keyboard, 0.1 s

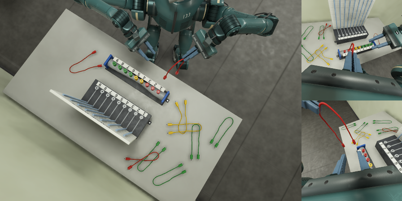R -8 862 336, 59 61 -53, -67 0 -75, 35. L 152 783 293, -67 66 -34, -46 -1 89, 4. Base. Camera 1187, 0 99 13, 100 0 0

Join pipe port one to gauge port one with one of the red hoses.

R> d9 f8 s3 q1 z11 L> x3
